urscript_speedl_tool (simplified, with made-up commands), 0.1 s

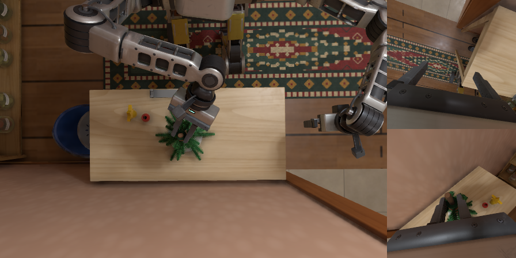R -53 788 -5, -36 67 -65, -87 0 49, 26. L 379 914 29, 0 100 0, -100 0 -7, 110. Camera 1836, -3 100 1, 100 3 0

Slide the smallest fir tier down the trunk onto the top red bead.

right: speedl(in_tool([0.000, 0.000, 0.000, 0.00, 0.00, 0.00]), a=5)
right: rq_move(162)
left: speedl(in_tool([0.000, 0.000, 0.000, 0.00, 0.00, 0.00]), a=5)
left: rq_move(0)
